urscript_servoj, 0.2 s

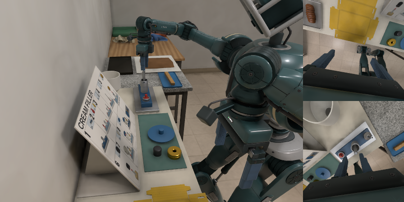R joints 109 65 -93 99 -80 103 -120, 443 -351 190, 1 -1 -100, -41 -91 0, 36. L joints 122 80 -91 120 -68 113 -135, 320 349 237, 0 0 -100, 0 -100 0, 110. Torso joints 356. Base. Camera 531 646 567, -11 -86 -50, -99 12 0
servoj([1.8954, 1.1334, -1.6149, 1.7314, -1.4035, 1.7926, -2.1016]) # right
rq_move(173) # right
servoj([2.1360, 1.3923, -1.5933, 2.1005, -1.1926, 1.9659, -2.3549]) # left
rq_move(0) # left
set_torso([0.356])
set_base([0.000, 0.000, 0.0000])

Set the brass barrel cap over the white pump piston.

servoj([1.9181, 1.0651, -1.6103, 1.7951, -1.3558, 1.7889, -1.9651]) # right
rq_move(85) # right
servoj([2.1342, 1.3944, -1.5944, 2.1023, -1.1946, 1.9636, -2.3560]) # left
set_torso([0.357])
set_base([0.000, 0.000, 0.0003])
